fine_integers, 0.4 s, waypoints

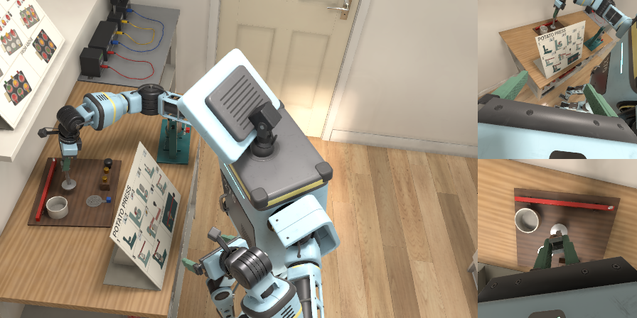R 554 -449 158, 20 -1 -98, -5 -100 0, 22. L 308 254 445, 16 -76 -62, -97 -25 5, 110. Base. Camera 650 956 1533, -35 -62 -70, -91 40 10
55432,-44948,15753,31162,-802,3209,2163,30819,25437,44457,19263,-14534,8774,11000,0,0,0

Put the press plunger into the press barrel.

44639,-52538,23895,30908,-2761,3099,3,30801,25436,44448,19265,-14534,8773,11000,-1,-2,0
